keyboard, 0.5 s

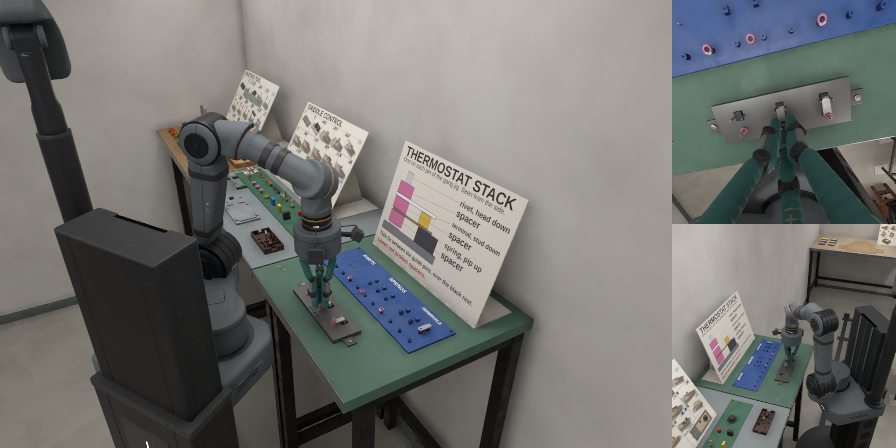R -44 676 880, 1 100 1, 85 0 -53, 10. Base. Camera 713, -1 48 88, 100 1 0

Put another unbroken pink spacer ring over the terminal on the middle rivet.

> z15
